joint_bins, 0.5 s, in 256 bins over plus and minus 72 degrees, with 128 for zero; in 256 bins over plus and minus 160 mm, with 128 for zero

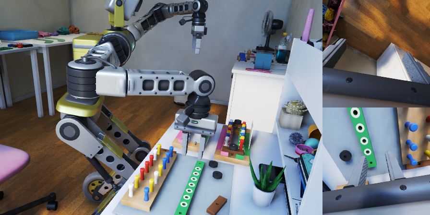R joints 114 96 -116 108 -93 88 -57, 326 -477 69, 0 0 -100, -94 35 0, 35. L joints 129 46 -108 100 118 -97 52, 416 209 272, 0 0 -100, 0 100 0, 110. Torso joints 228. Base. Camera 199 -1128 448, 4 94 -35, 100 -2 5

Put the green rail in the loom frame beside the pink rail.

133 132 123 105 127 127 102 82 128 128 128 128 128 128 128 255 128 128 128 128
